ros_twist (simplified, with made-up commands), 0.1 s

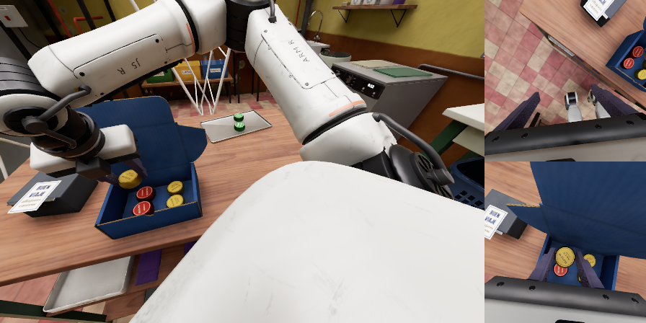R 498 -144 913, 37 -23 -90, -54 -84 -1, 51. L 441 155 1000, 0 0 -100, 0 -100 0, 128. Base. Head -57 43. Camera 115 -70 1214, 40 -61 -68, -84 -54 0

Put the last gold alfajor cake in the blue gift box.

right_twist: {linear: {x: 0.025, y: -0.019, z: -0.060}, angular: {x: 0.00, y: 0.00, z: 0.00}}
right_gripper: {position: 0.051}
left_twist: {linear: {x: 0.000, y: 0.000, z: 0.000}, angular: {x: 0.00, y: 0.00, z: 0.00}}
left_gripper: {position: 0.128}
cmd_vel: {linear: {x: 0.000, y: 0.000}, angular: {z: 0.00}}
head: {pan: 0.00, tilt: 0.00}
